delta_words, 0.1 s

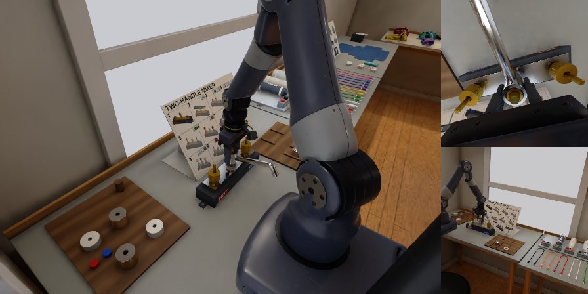R 57 546 658, 0 100 0, -57 0 -82, 41. Base. Camera 655, 2 61 79, 100 -3 0

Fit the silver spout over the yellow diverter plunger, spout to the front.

R down 4 near 1 tipaway 0 close 11 B500500500
